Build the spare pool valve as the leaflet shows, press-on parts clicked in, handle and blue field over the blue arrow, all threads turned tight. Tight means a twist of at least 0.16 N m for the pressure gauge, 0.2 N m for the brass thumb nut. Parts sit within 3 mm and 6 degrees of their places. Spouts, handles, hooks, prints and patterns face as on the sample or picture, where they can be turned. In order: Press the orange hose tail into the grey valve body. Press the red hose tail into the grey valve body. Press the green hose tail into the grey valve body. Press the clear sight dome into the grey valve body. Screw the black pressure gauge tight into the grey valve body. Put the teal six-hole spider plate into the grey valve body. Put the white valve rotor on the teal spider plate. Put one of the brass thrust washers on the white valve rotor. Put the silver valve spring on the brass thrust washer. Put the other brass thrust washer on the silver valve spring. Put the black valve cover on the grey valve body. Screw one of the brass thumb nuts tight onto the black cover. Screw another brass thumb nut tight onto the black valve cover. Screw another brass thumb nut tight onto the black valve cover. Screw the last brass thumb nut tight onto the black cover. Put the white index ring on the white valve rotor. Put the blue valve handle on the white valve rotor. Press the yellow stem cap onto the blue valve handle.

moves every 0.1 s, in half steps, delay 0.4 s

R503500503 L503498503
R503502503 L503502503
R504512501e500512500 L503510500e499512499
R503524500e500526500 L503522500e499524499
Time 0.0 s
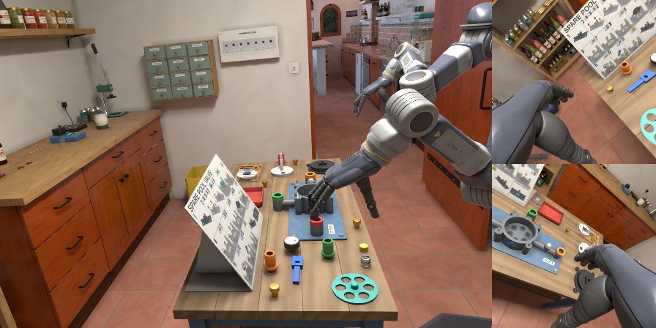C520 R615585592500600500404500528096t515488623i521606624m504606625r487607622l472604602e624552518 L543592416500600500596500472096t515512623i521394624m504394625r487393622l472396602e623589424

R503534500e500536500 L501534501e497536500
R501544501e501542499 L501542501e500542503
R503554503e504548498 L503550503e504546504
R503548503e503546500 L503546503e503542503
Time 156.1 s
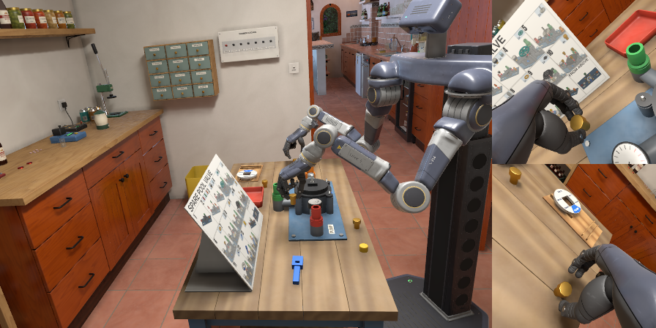C520 R548653684499600499400499494045t515517625i524577626m507577625r490540566l479539559e627636646 L529631531500600500597500474019t515471625i524437626m506437625r490457556l478458551e607624489

L510526525
L504522504
L503508497
Lt503484496m500506498
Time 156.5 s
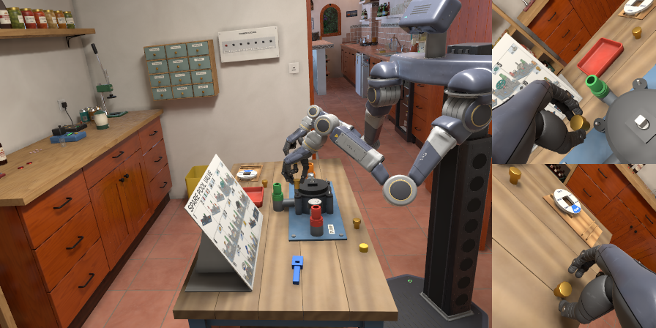C520 R548653684499600499400499494045t515517625i524577626m507577625r490540566l479539559e627636646 L534630551499600499593500464019t515471625i524437626m506437625r490457556l478458551e604623496

L501498499500502500500
hold
hold
hold
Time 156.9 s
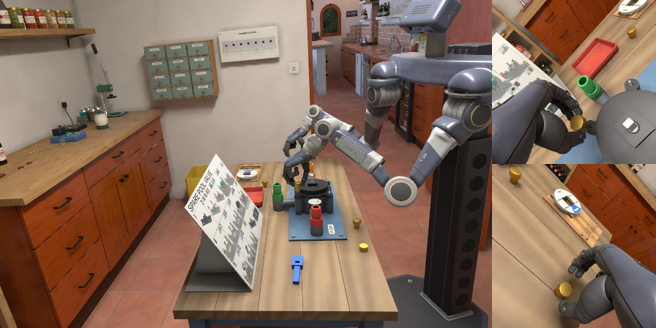C520 R548653684499600499400499494045t515517625i524577626m507577625r490540566l479539559e627636646 L535633551500600500593500464019t515471625i524437626m506437625r490457556l478458551e606624496

hold
hold
L503498497
hold
Lt501484495
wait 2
L501502499
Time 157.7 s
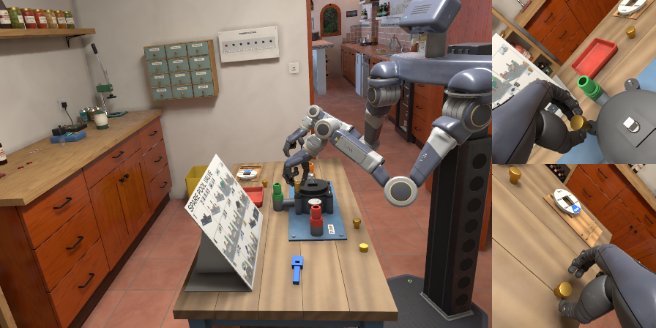C520 R548653684499600499400499494045t515517625i524577626m507577625r490540566l479539559e627636646 L534633551500600500593500463019t515471625i524437626m507437626r490457556l478458551e605624496

L500506500
L501512499
L501516499e505502494
L503518497
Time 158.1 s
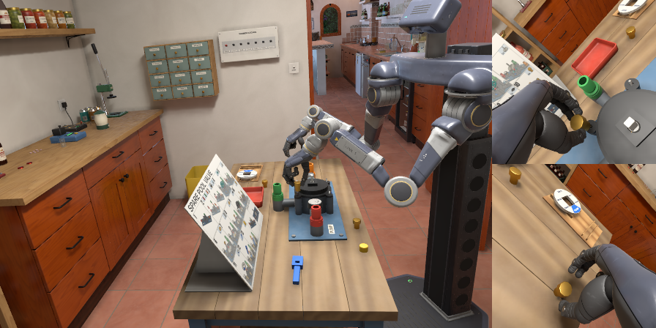C520 R548653684499600499400499494045t515517625i524577626m507577625r490540566l479539559e627636646 L534633551500600500593500463019t515471625i524437626m507437626r490457556l478458551e606624496

L503516497
hold
L503502500
hold
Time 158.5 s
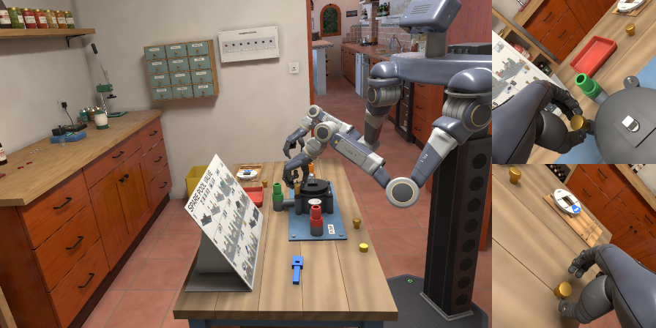C520 R548653684499600499400499494045t515517625i524577626m507577625r490540566l479539559e627636646 L534636551500600500593500463019t515471625i524437626m507437626r490457556l478458551e607625495

hold
L501500499t501488497i499507498m500505498
L501498496t500496499i500502499m500502499
L495498479t500501500i500499500m500499500
L491498462t500502500i500498500m500498500
L505498459t499503500i499498500m500496500
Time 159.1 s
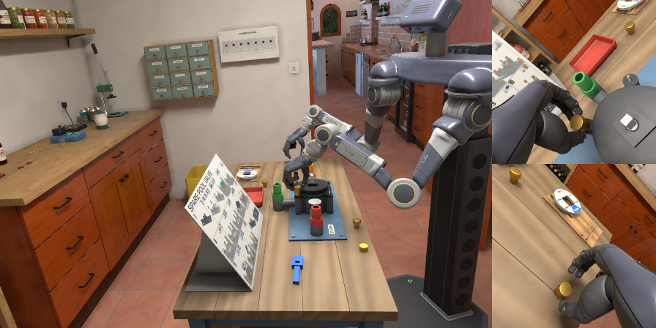C520 R548653684499600499400499494045t515517625i524577626m507577625r490540566l479539559e627636646 L534637551500600500593500463019t515471625i524437626m507437626r490457556l478458551e607626495

L527500473t500505500i500497500m500495500
L530500508i500495500m500494500r500502504l500501502
L528498541i500496499r500501503l500502505
L531498565r500502507l500501504
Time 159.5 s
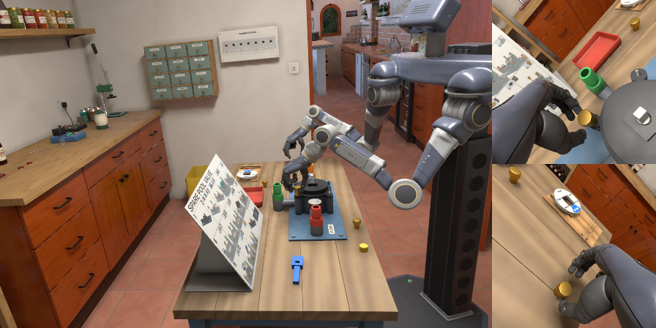C520 R548653684499600499400499494045t515517625i524577626m507577625r490540566l479539559e627636646 L533637545500600500593500463023t515473625i524434626m507435625r490457556l478458551e609626493

L528500573501504499500i501505499r500500504
L493500553i501510499m501504499r500500504l500500502
R506498500500500500500 L453500522i500504500m500509498r500500502
L451498489i500501500m500502499r500500502
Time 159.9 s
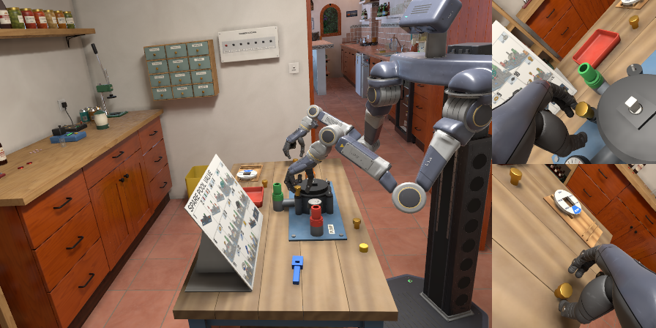C520 R547653684500600500400500493045t515517625i524577626m507577625r490540566l479539559e627636646 L537637550499600500594501465038t515476624i523421626m506426626r490459560l478460555e610628495

L470500465r500500502l501500502
L482500457m500499500r500500502
L489500450t492497499r500501501
L514500443t488493499r500501501l500501501
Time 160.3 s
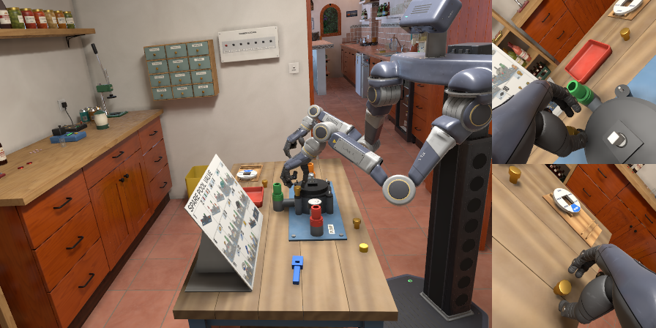C520 R548654685500600499400500494045t515517625i524577626m507577625r490540566l479539559e627636646 L532637556500600500593500463032t517477625i524430625m506431625r490459564l478460557e605624498

L541500454t489489498e535526473
L548500497t498497499e523518489
L538498539t501500500
L532498561t503502501
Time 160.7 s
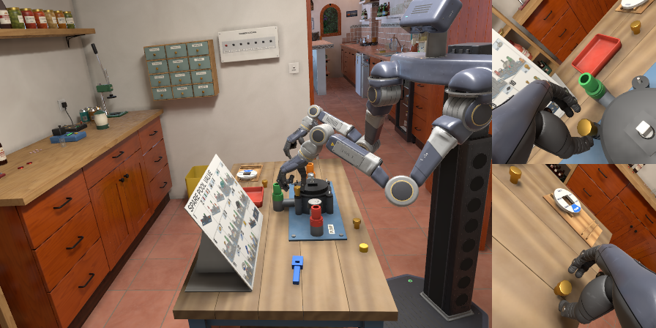C520 R548653684500600499400500494045t515517625i524577626m507577625r490540566l479539559e627636646 L531637547500600500593500464034t516479624i523430625m506430625r490460566l479460559e607625494

L528500568i501508500
R504498501 L493502550i501511499
L453500522i501503500m501509499
L450498490m500502500
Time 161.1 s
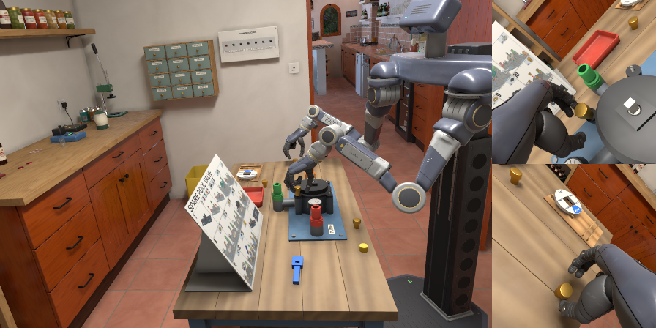C520 R547653684500600500400500493045t515517625i524577626m507577625r490540566l479539559e627636646 L537637550499600500594501465037t514476624i523422626m505425626r490460566l478461559e610628494

L470500468i500498500
L483500456
L487500448t492497499
L514500443t488493499
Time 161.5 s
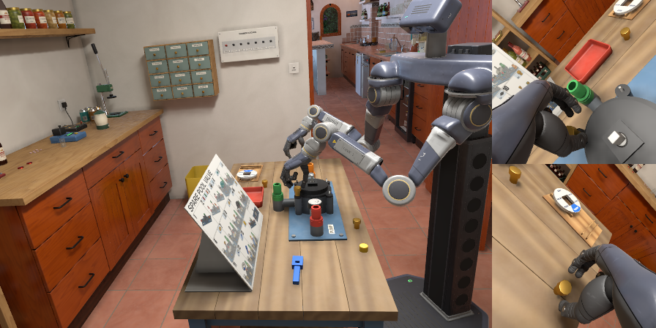C520 R548653684500600499400500494045t515517625i524577626m507577625r490540566l479539559e627636646 L532637556500600500593500463032t517478625i524431625m507431625r490460566l478461559e604624498

L544500454t490489498
L549500496t498497500
L538498539t501500500
L530498562
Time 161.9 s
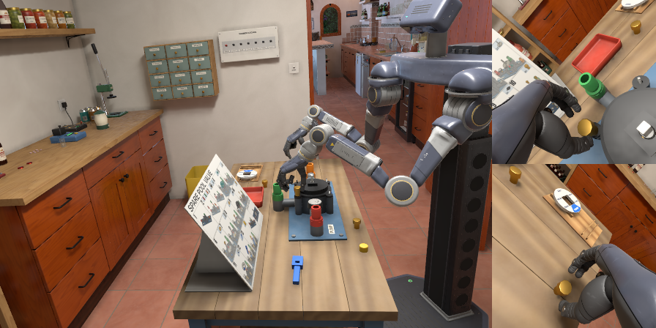C520 R548653684500600499400500494045t515517625i524577626m507577625r490540566l479539559e627636646 L531637547500600500593500464034t515479625i524430625m506430625r490460566l478461559e607625494

L528500571t502501500i501508499
L493502553i500511499e471480517
L453500522i500503500m501509498
L451498489m500502499
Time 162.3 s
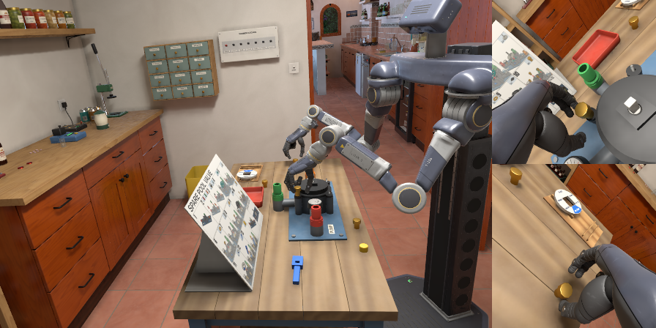C520 R547653684500600500400500493045t515517625i524577626m507577625r490540566l479539559e627636646 L537637550499600500594501465037t514476624i524422626m505426626r490460566l478461559e610628495

L470500468i500498500
L481500456m500499500
L487500448t492498500i500499500
L514500443t488494500
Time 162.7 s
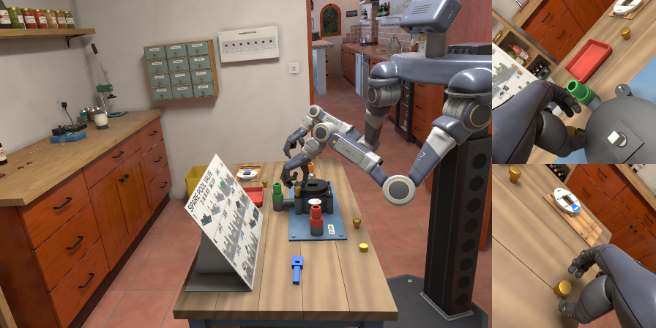C520 R548653684500600499400500494045t515517625i524577626m507577625r490540566l479539559e627636646 L532638556500600500593500463031t516477624i524431625m506431625r490460566l478461559e604624498

L544500454t489489499
L549500496t498497499
L536498538t501500500
L530500562
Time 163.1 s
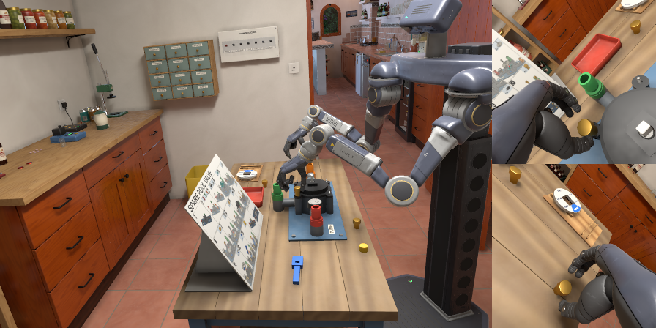C520 R548653684500600499400500494045t515517625i524577626m507577625r490540566l479539559e627636646 L531637547500600500593500464034t515479625i524430625m506430625r490460566l478461559e607625494

L528500571t502501500i501508499
L493500553i500511499
L453500522i500503500m501509499
L451498489i501500500m500502500
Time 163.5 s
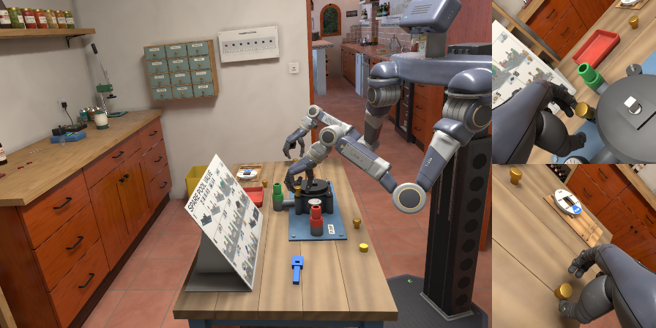C520 R547653684500600500400500493045t515517625i524577626m507577625r490540566l479539559e627636646 L537637550499600500594501465038t514476624i524422626m505426626r490460566l478461559e610628495

L470500465i500498500
L482500457
L486500453t492497500e504498477
L503502460
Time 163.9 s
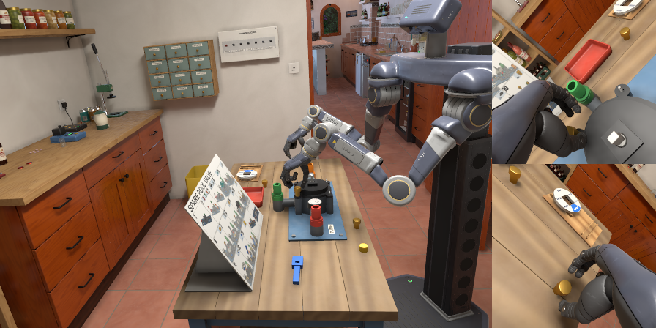C520 R548653685500600499400500494045t515517625i524577626m507577625r490540566l479539559e627636646 L532638556500600500593500463031t517478624i524431625m507430625r490460566l478461559e605624498

L520500478t489488499
L524500494t497496499
Lt501500500
hold
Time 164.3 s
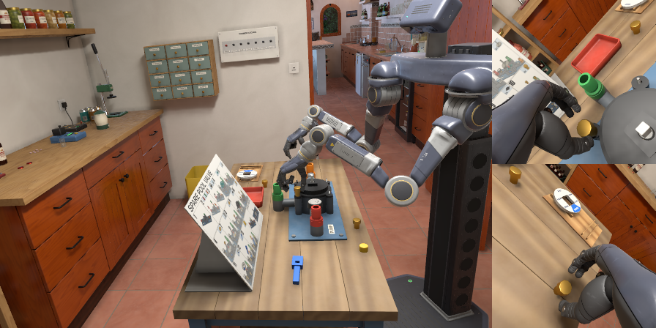C520 R548653684500600499400500494045t515517625i524577626m507577625r490540566l479539559e627636646 L530638548500600500593500464034t516479625i524430625m506430625r490460566l478461559e606624494

hold
L513500482
L525498472
L528498498
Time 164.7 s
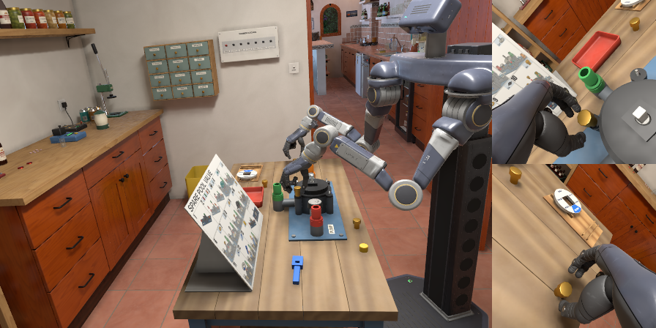C520 R548653684500600499400500493045t515517625i524577626m507577625r490540566l479539559e627636646 L533638548500600500593500463031t514476624i524430625m506430625r490460566l478461559e608626494

L526500537
L529500561i501504500
L528500568i501510499
L494500551i500511499
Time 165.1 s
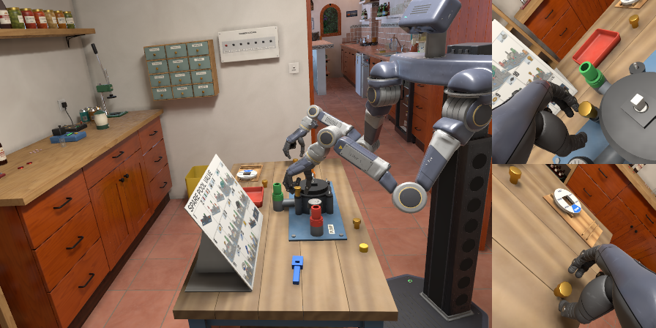C520 R548653684500600499400500493045t515517625i524577626m507577625r490540566l479539559e627636646 L536638545499600500593501464033t515476625i523426626m506430625r490460566l478461559e611628492

L453500522i500503499m501509498
L448500489i500499500m500502500
L470500465
L483500456m500499500
